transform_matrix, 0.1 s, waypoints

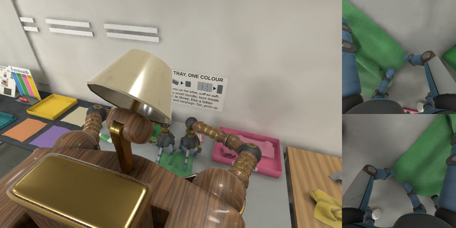R 722 -16 820, 0 0 -100, -8 100 0, 39, tips 0 -29 179, 146 0 158, 0 30 179, -146 0 157. L 681 149 820, 0 0 -100, 6 100 0, 39, tips 0 29 179, 143 0 160, 0 -29 179, -146 0 157. Base. Camera -249 -229 1908, 75 27 -60, 34 -94 -1
right matrix: -0.997 -0.079 0.002 0.722 -0.079 0.997 0.001 -0.016 -0.002 0.001 -1.000 0.820; gripper: 0.039; thumb: 0.000 -0.029 0.179; index: 0.146 0.000 0.158; middle: 0.000 0.030 0.179; ring: -0.146 0.000 0.157
left matrix: -0.998 0.062 0.003 0.681 0.062 0.998 -0.001 0.149 -0.003 0.000 -1.000 0.820; gripper: 0.039; thumb: 0.000 0.029 0.179; index: 0.143 0.000 0.160; middle: 0.000 -0.029 0.179; ring: -0.146 0.000 0.157
base: 0.000 0.000 0.000

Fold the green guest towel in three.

right matrix: -0.998 -0.063 0.005 0.722 -0.063 0.998 -0.001 -0.017 -0.005 -0.001 -1.000 0.817; gripper: 0.041; index: 0.146 0.000 0.157; middle: 0.000 0.031 0.179; ring: -0.146 0.000 0.158
left matrix: -0.998 0.062 -0.002 0.680 0.062 0.998 0.006 0.150 0.002 0.006 -1.000 0.818; gripper: 0.041; thumb: 0.000 0.031 0.178; index: 0.147 0.000 0.157; middle: 0.000 -0.031 0.179; ring: -0.146 0.000 0.158
